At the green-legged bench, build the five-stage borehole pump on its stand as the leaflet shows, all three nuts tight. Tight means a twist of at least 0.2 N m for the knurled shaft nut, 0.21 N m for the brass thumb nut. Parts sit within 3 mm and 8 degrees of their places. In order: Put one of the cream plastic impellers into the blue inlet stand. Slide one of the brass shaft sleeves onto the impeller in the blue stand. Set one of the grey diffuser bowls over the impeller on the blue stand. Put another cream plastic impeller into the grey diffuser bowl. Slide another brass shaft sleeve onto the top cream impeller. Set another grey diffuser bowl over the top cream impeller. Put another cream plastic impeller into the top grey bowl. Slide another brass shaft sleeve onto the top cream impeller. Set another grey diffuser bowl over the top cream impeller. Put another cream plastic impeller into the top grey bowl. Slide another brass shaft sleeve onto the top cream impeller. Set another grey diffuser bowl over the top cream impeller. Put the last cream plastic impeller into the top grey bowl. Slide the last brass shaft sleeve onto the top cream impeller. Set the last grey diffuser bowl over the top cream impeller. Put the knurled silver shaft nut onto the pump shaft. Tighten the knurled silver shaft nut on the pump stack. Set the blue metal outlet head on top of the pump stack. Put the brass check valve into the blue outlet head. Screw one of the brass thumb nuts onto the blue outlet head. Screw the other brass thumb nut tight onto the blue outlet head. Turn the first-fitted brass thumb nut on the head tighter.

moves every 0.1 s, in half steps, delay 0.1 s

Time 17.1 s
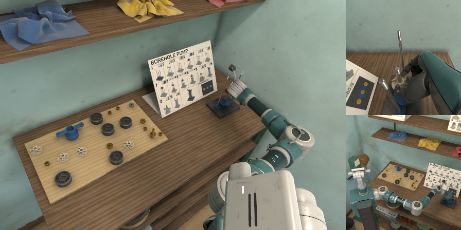C547 R601691477473577558591501542015t516525625i516567625m506545563r490543556l478542551e624650362

R498570497
R498546497
R498526497i501488497e491502511
R499510498t500509498i500492498m500500502r500499502l500499501e493496510
R499502498t500502499i500499499m500498507r500498506l500499503e494494509
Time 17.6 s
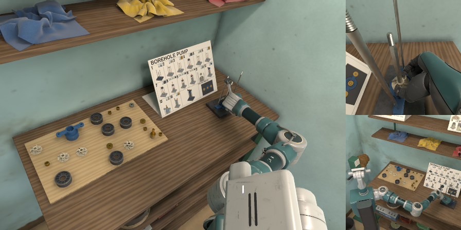C547 R600709477473576559591500542015t516525625i516567625m506545563r490543556l478542551e623656363

Rt499497499i500505500m500499507r500497507l501497506e495500506
Rt499496499i500506500r500499507l501498507
Rm500500503
Rt500497500i500502500m500500502r500501503
Rt500499500m500500502r500500502l500500501
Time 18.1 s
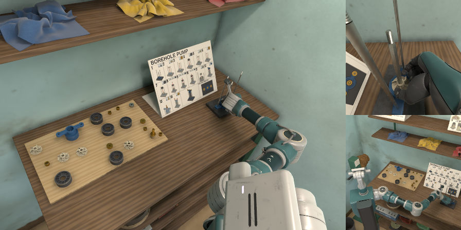C547 R601710477473576559591500542021t515522624i515572625m507543570r490540564l479539558e623655363

Rm500500503
Rt500501500
hold
hold
hold
R498498497
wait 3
R501478492
R504456485t500502500i500498500
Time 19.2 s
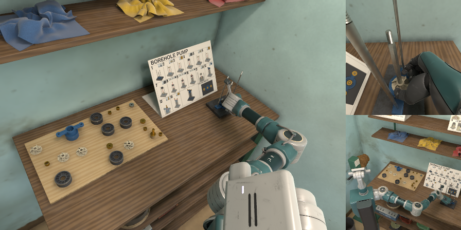C547 R601710477473576559591500542021t515522624i515573625m507543574r490540566l478539559e623655363

R507428475t500504500i500496500e519470482
R508410474i500496500e519466479
R504396482r500500499e514458485
R499390491t500500501r500501500e505458496
R494388499t500501500i500498500
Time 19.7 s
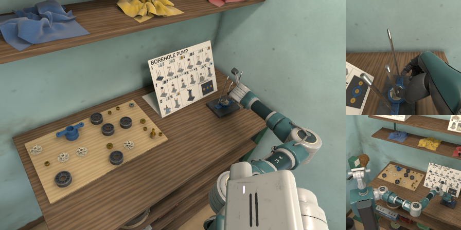C547 R603689472473576559591500542016t515525624i515569625m507543574r490540566l478539559e628647358

R492386499t501506499i501493499m500500498r500500498l500501499e495460506
R476394495500498500500t500502500i500498500m500501500r500499500l501500500e489464513
R454406491500494500500t500499500i500501500e486468515
R423440486500492500500r500500501l500500501e480478524
R401474483500490500500e477488529
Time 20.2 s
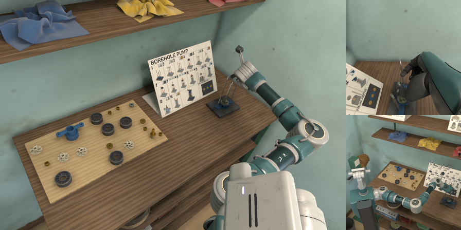C547 R597663472472577558590500544013t515527624i516567625m507544574r490540566l479539559e627636358

R388492482500488500500e477498529
R387498480500488500500i499500500e473500532
R387500480500488500500e466502539
R387500480500488500500e465498537
R386500479500488500500e459500542
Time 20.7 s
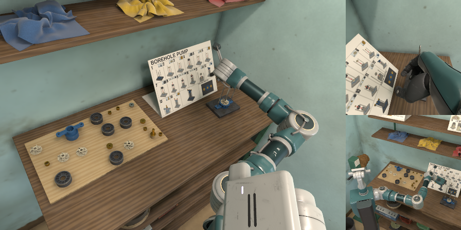C547 R572661468467577555586500551015t515526624i515568625m507544574r490540566l478539560e621635366

R386500479500488500500e456502542
R387498480500488500500e450502544
R389502479500488500500e446504544
R387500480500486500500e441506545
R387500480500486500500e440512543
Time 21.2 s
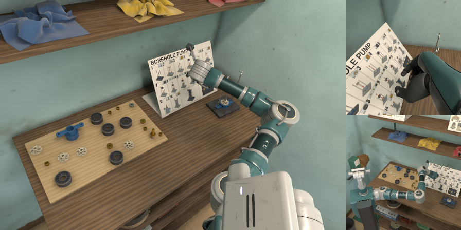C547 R543661463462577551580500560015t515526624i515568625m507544574r490540566l478539560e610635376

R389500479500488500500
R389500479500488500500
R389500479500488500500
R389500479500488500500
R390500478501488502500
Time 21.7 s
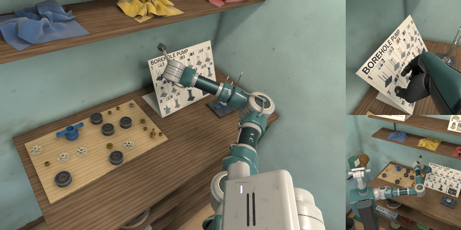C547 R512661458456577546572500569015t515526624i515568625m507544574r490540566l478539560e593637387

R390500478500488503500
R392500480498488501500
R392500480500488500500
R392504480500488500500
R396512479501488502500
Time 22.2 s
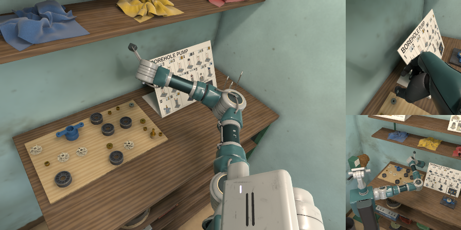C547 R483661454451577541564500577015t515526624i515568625m507544574r490540566l478539560e571642394

R407538481501490502500
R424564483503492500500
R453588490
R478600494500498500500
R496608495500498500500
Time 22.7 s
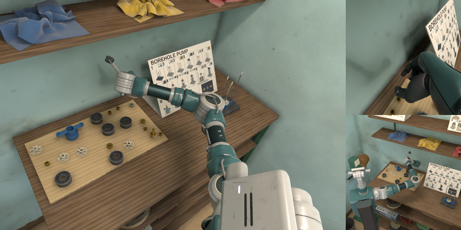C547 R463676450448577538559500581015t515526624i515568625m507544574r490540566l478539560e554648394

R502610496e497512500
R502608496
R502598496
R502578496
R503554498
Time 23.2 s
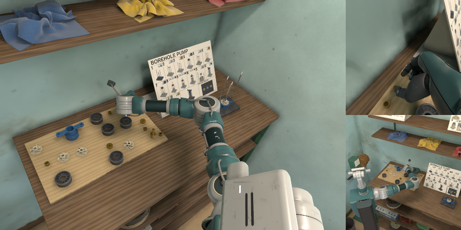C547 R463704450448577537558500581015t515526624i515568625m507544574r490540566l478539560e553652394

R503526498
hold
hold
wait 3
R503496498
hold
